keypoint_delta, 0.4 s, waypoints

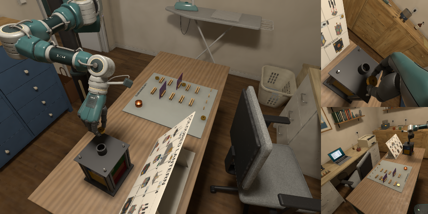R -203 532 424, 0 100 0, -32 0 -95, 10, tips 14 29 124, 16 64 125, 6 44 69, -10 36 64, -21 40 55. Base. Camera 769, 1 70 71, 100 -2 0

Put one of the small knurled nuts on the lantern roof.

R435494433496500490504500508t503516495i502484495m500500500r500500500l500499501 B500500500
